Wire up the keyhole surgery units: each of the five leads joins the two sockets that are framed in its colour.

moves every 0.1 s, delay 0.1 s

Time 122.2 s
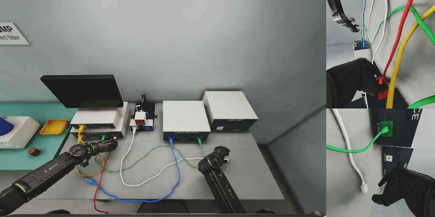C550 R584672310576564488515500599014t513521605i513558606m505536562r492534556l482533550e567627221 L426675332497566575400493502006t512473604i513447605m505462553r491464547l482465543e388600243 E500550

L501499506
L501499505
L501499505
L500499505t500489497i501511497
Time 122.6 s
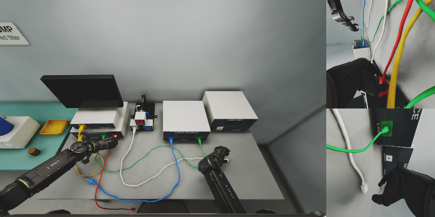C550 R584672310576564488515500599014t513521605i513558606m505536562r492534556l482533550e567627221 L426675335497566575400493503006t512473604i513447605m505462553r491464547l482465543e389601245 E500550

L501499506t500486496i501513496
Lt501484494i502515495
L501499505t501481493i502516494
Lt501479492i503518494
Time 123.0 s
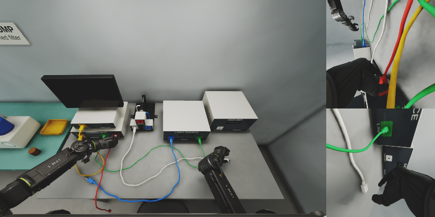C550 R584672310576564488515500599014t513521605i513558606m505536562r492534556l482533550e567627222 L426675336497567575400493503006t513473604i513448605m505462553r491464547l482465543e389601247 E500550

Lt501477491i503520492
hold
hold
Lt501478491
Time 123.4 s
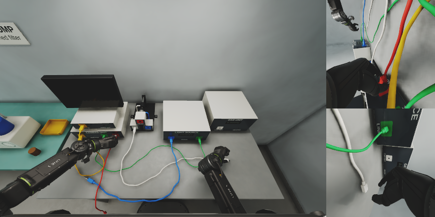C550 R584672310576564488515500599014t513521605i513558606m505536562r492534556l482533550e567627222 L426675336498567574400493503005t513473604i513448605m505462553r491464547l482465543e389601247 E500550

hold
hold
hold
hold
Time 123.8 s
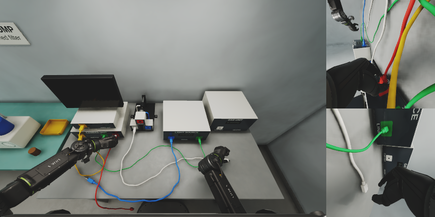C550 R584672310576564488515500599014t513521605i513558606m505536562r492534556l482533550e567627222 L426675336498567574400493503005t513473604i514448605m505462553r491464547l482465543e389601247 E500550

hold
hold
hold
hold
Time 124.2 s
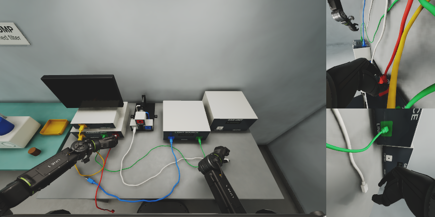C550 R584672310576564488515500599014t513521605i513558606m505536562r492534556l482533550e567627222 L426675336498567574400493503005t513473604i514448605m505462553r491464547l482465543e389601247 E500550

hold
hold
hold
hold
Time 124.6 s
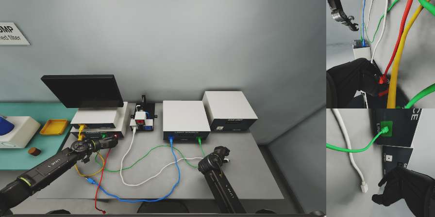C550 R584672310576564488515500599014t513521605i513558606m505536562r492534556l482533550e567627222 L426675336498567574400493503005t513473604i514448605m505462553r491464547l482465543e389601247 E500550

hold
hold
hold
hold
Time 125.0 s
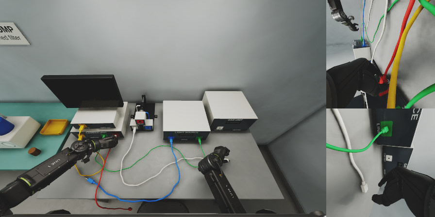C550 R584672310576564488515500599014t513521605i513558606m505536562r492534556l482533550e567627222 L426675336498567574400493503005t513473604i514448605m505462553r491464547l482465543e389601247 E500550

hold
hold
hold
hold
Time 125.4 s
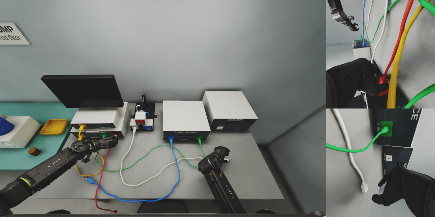C550 R584672310576564488515500599014t513521605i513558606m505536562r492534556l482533550e567627222 L426675336498567574400493503005t513473604i514448605m505462553r491464547l482465543e389601247 E500550

L501499497
L501499489
L502500481501498498500
L503500475502496495500t501480493i503516494
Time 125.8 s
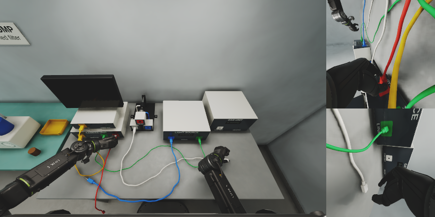C550 R584672310576564488515500599014t513521605i513558606m505536562r492534556l482533550e567627221 L426674335497566575400493503005t512473604i513448605m505462553r491464547l482465543e388601246 E500550

L503499474503495494500t500487496i501510497
L503498477503496494500t500489497i500508498
L502499485t502490497i500509497
L501499492501499498500i501510497
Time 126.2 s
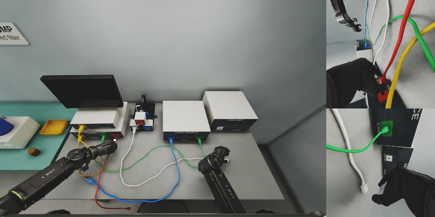C550 R584672310576564488515500599014t513521605i513558606m505536562r492534556l482533550e567627221 L427674327498565576400498498005t510472604i513447606m505462553r491464547l482465543e388602237 E500550

Lt503490497
hold
hold
hold
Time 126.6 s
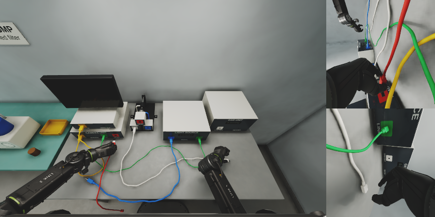C550 R584672310576564488515500599014t513521605i513558606m505536562r492534556l482533550e567627221 L427674325498564577400500498005t512472604i513446606m505462553r491464547l482465543e389602234 E500550

hold
hold
hold
hold
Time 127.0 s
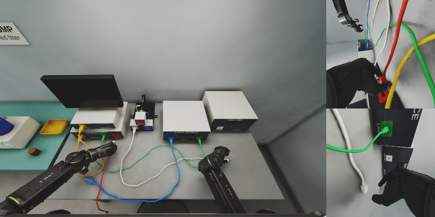C550 R584672310576564488515500599014t513521605i513558606m505536562r492534556l482533550e567627221 L427674325498564577400500498005t512472604i513446606m505462553r491464547l482465543e389602234 E500550

hold
hold
hold
hold
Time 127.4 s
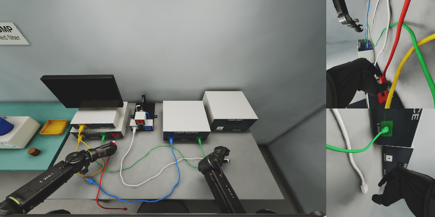C550 R584672310576564488515500599014t513521605i513558606m505536562r492534556l482533550e567627221 L427674325498564577400500498005t512472604i513446606m505462553r491464547l482465543e389602234 E500550

hold
hold
hold
hold
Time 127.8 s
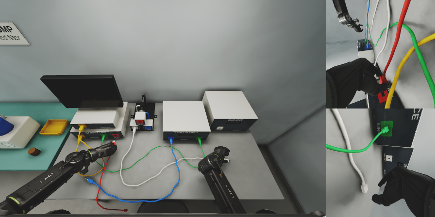C550 R584672310576564488515500599014t513521605i513558606m505536562r492534556l482533550e567627221 L427674325498564577400500498005t512472604i513446606m505462553r491464547l482465543e389602234 E500550

hold
hold
hold
L500500508498500500500
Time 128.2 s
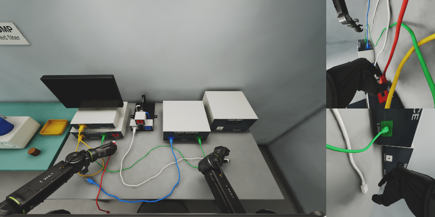C550 R584672310576564488515500599014t513521605i513558606m505536562r492534556l482533550e567627221 L427674325498564577400500498005t512472604i513446606m505462553r491464547l482465543e389602234 E500550

L499500516495501501500
L498500521494501501500
L497500520494501501500
L498500516
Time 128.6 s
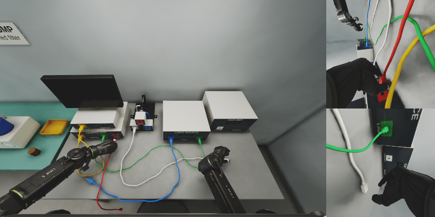C550 R584672310576564488515500599014t513521605i513558606m505536562r492534556l482533550e567627221 L427675329498567574400499498005t512472604i513447606m505462553r491464547l482465543e388601240 E500550

L499499511t500490497
L500499508
L500499507
L501499506
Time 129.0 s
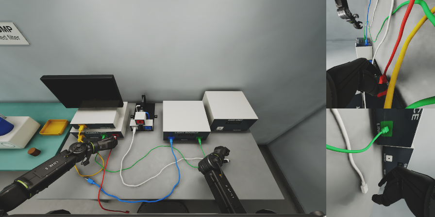C550 R584672310576564488515500599014t513521605i513558606m505536562r492534556l482533550e567627221 L426675334498570572400499499005t512472604i513446606m505462553r491464547l482465543e388601245 E500550

L501499506
L500499504
L500499504t501488496i502513496
L500499504t501486495i503515495
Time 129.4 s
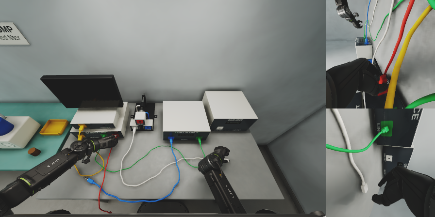C550 R584672310576564488515500599014t513521605i513558606m505536562r492534556l482533550e567627221 L426675336499570572400499499005t512472604i513447606m505462553r491464547l482465543e389601246 E500550

Lt501484494i503517494
Lt501482493i503519493
Lt501480492i503521492
Lt501479492i503522491
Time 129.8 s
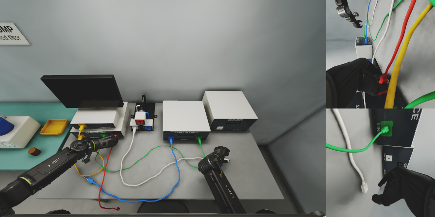C550 R584672310576564488515500599014t513521605i513558606m505536562r492534556l482533550e567627221 L426675336499570572400499499005t513472604i514447606m505462553r491464547l482465543e389602247 E500550

hold
Li499521491
hold
hold
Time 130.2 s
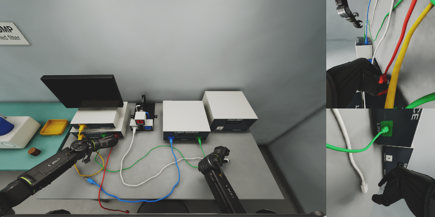C550 R583672310576564488515500599014t513521605i513558606m505536562r492534556l482533550e567627221 L426675336499570572400499499005t513472604i513447605m505462553r491464547l482465543e389602247 E500550

hold
hold
hold
hold
